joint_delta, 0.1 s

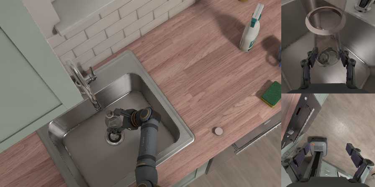R joints 56 0 59 0 -115 0, 641 -215 1048, 0 0 -100, 0 -100 0, 106. L joints -2 51 72 2 -77 97, 363 722 876, -12 75 -65, 99 15 0, 65. Torso joints 785. Camera -29 311 2549, 31 19 -93, 32 -94 -8

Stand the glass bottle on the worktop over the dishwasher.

R499500501500500500500 L487506563504476484490
